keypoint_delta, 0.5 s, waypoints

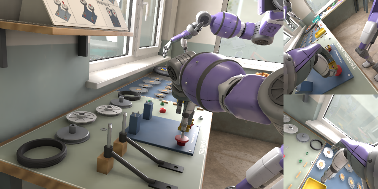R 186 115 1170, 0 100 0, -94 0 33, 96, tips 15 -12 123, 21 106 124, 4 106 125, -13 107 122. L 166 274 667, 1 100 1, -33 1 -94, 29, tips 15 -23 124, 24 -67 125, 6 -67 125, -10 -43 56. Base. Camera 349, 3 27 96, 99 -10 0

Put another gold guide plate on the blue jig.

L498512500506500514495500486t501482496i499509498m500509497r500500500 B500500500
